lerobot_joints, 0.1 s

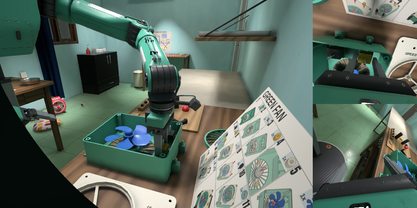R joints -21 6 -17 126 -126 91 -121, 268 -3 863, -13 81 -57, 60 52 61, 110. L joints 68 25 -91 73 74 -75 60, 657 142 837, -1 1 -100, 16 -99 -1, 45. Torso joints 728. Base. Camera 864 -255 1153, -46 81 -37, 87 49 -1
{"right_j1.pos": -20.6, "right_j2.pos": 5.8, "right_j3.pos": -17.2, "right_j4.pos": 126.0, "right_j5.pos": -126.3, "right_j6.pos": 91.4, "right_j7.pos": -120.9, "right_grip.pos": 100, "left_j1.pos": 68.5, "left_j2.pos": 25.1, "left_j3.pos": -91.4, "left_j4.pos": 73.2, "left_j5.pos": 73.8, "left_j6.pos": -75.2, "left_j7.pos": 60.1, "left_grip.pos": 41, "t1.pos": 727.8, "forward.pos": 0.0, "left.pos": 0.0, "turn_left.pos": 0.0}

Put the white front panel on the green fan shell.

{"right_j1.pos": -20.6, "right_j2.pos": 5.8, "right_j3.pos": -17.2, "right_j4.pos": 126.0, "right_j5.pos": -126.3, "right_j6.pos": 91.4, "right_j7.pos": -121.0, "right_grip.pos": 100, "left_j1.pos": 70.1, "left_j2.pos": 25.4, "left_j3.pos": -90.4, "left_j4.pos": 75.7, "left_j5.pos": 74.4, "left_j6.pos": -77.7, "left_j7.pos": 61.6, "left_grip.pos": 41, "t1.pos": 727.9, "forward.pos": 0.0, "left.pos": 0.0, "turn_left.pos": 0.0}
